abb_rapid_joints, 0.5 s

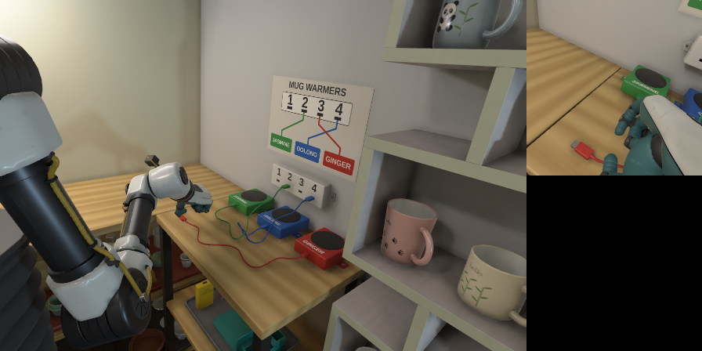R joints 3 18 110 -4 -63 60, 499 -344 44, 36 20 -91, 69 -71 12, 14, tips 17 26 106, 18 68 108, 7 44 74, -10 40 66, -21 39 59. Torso joints 297. Base. Camera -314 -447 472, 93 -12 -35, -10 -99 8
MoveAbsJ [2.6,17.6,109.7,-4.3,-63.5,60.2], vmax, fine, tool0;
g_MoveTo 14.5;
Set_thumb [17.5,26.3,106.2];
Set_index [17.6,67.9,107.7];
Set_middle [6.5,43.7,74.1];
Set_ring [-9.8,40.1,65.8];
Set_little [-21.5,38.8,59.2];
Set_torso [297.4];
Set_base [0.0,0.0,0.0];

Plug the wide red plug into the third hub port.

MoveAbsJ [6.3,11.8,103.8,-9.2,-64.8,71.1], vmax, fine, tool0;
Set_thumb [17.4,26.2,106.3];
Set_index [17.6,67.9,107.6];
Set_middle [6.5,43.7,74.2];
Set_ring [-9.9,40.1,66.0];
Set_little [-21.4,38.8,59.4];
Set_base [-0.1,-0.1,0.0];
